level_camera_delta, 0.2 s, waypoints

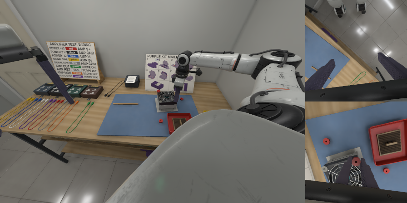R 156 440 501, 0 100 0, -36 0 -93, 25. L -279 186 161, 0 100 0, -69 0 -73, 128. Base. Head -47 43. Camera 550, 0 68 73, 100 0 0

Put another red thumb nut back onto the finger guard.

R500501500500554500475 L500500500 B500500500
